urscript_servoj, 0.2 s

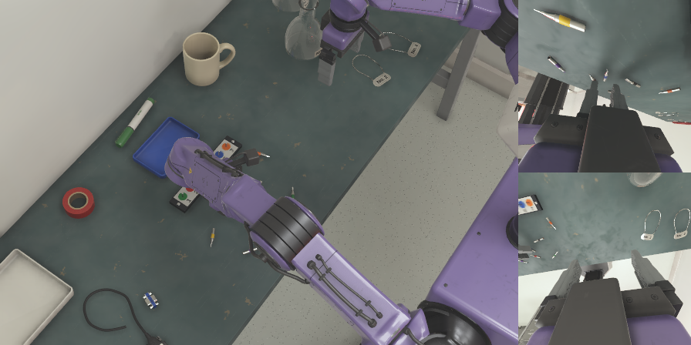R joints 87 50 110 95 38 137 172, 525 -250 195, 0 0 -100, 0 -100 0, 94. L joints 110 -4 17 59 40 -91 72, 521 42 35, -47 -36 -81, 61 -79 0, 26. Torso joints 690. Camera 67 748 1546, 28 -44 -86, -82 -57 3
servoj([1.5133, 0.8791, 1.9176, 1.6608, 0.6557, 2.3928, 3.0100]) # right
rq_move(0) # right
servoj([1.9268, -0.0785, 0.3043, 1.0304, 0.7019, -1.5908, 1.2607]) # left
rq_move(185) # left
set_torso([0.690])

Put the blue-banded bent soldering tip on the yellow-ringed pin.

servoj([1.5129, 0.8820, 1.9186, 1.6639, 0.6566, 2.3930, 3.0101]) # right
servoj([1.7688, -0.0228, 0.3842, 0.8193, 0.8254, -1.8728, 1.3911]) # left
